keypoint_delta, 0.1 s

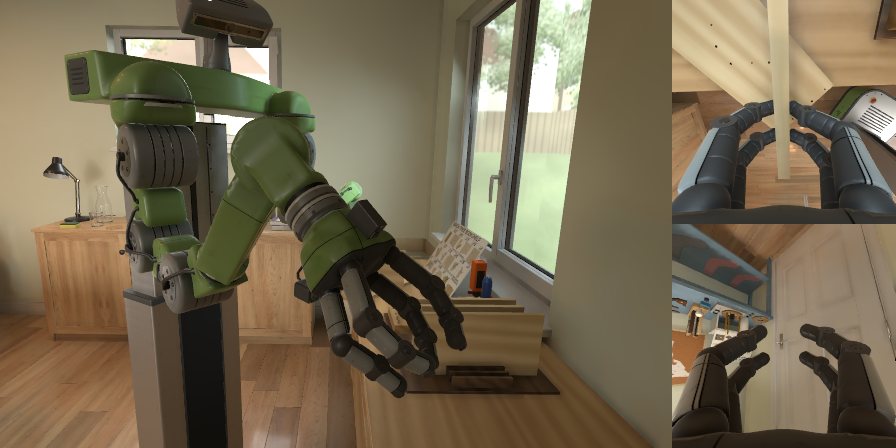R 76 175 298, 57 64 -51, 67 0 74, 36, tips 18 -26 147, 18 26 147, -18 26 147, -18 -26 146. L 79 445 1562, 7 100 2, -7 2 -100, 8, tips 19 10 145, 18 -14 146, -18 -12 145, -18 11 145. Base. Camera 1362, 0 20 98, 100 -1 0

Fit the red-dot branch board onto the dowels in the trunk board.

R500501499497500497503500504i500501500m500501500r500499500 L492497514500500507505500491t500466476i500549461m500546463r500453463 B500500500
